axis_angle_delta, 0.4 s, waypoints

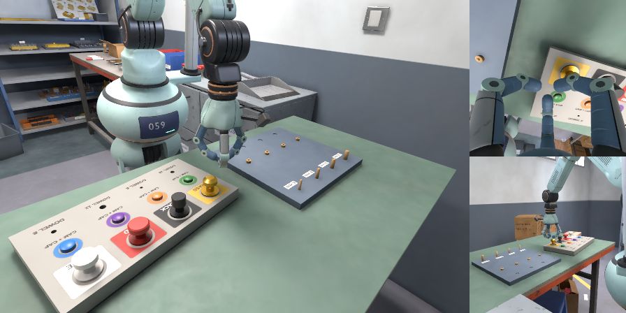R 488 -23 87, 0 -1 -100, 5 -100 1, 21, tips 0 -19 132, 16 9 133, -16 9 132. Base. Camera 922 -316 383, -70 53 -47, 59 81 4

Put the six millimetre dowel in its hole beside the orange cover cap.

position: 9.8 13.1 -1.6; rotation: 0.86 -0.50 -0.07 0.2; gripper: 2.1; thumb: 0.0 0.0 0.0; index: 0.0 0.0 0.0; middle: 0.0 0.0 0.0
